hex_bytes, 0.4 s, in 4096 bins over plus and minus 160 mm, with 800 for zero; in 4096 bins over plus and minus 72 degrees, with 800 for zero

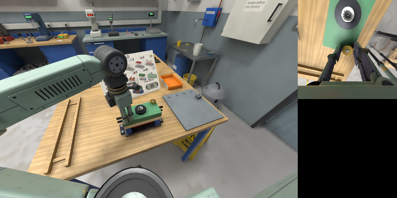R -104 353 272, 0 100 0, 64 0 -77, 36. Base. Camera 496, 0 68 74, 100 0 0

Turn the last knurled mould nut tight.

7F97FA8047FE8012BFB42800800800
